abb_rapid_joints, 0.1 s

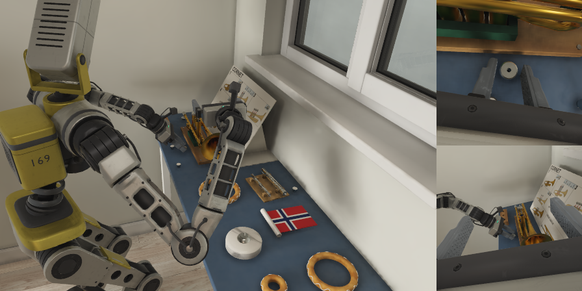R joints 19 48 18 123 -66 67 -29, 397 -206 348, 42 91 -7, 91 -42 2, 110. L joints 56 47 -80 115 -147 53 47, 482 95 20, 58 -35 -73, -52 -86 0, 34. Torso joints 328. Base. Camera -200 -924 763, 56 65 -52, 77 -64 2
T_ROB_R: MoveAbsJ [19.2,47.6,17.6,122.9,-65.7,67.1,-28.7], vmax, fine, tool0;
T_ROB_R: g_MoveTo 110.0;
T_ROB_L: MoveAbsJ [55.8,46.8,-79.7,114.8,-146.9,52.8,46.9], vmax, fine, tool0;
T_ROB_L: g_MoveTo 34.5;
Set_torso [328.4];
Set_base [0.0,0.0,0.0];

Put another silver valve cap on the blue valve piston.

T_ROB_L: g_MoveTo 0.5;
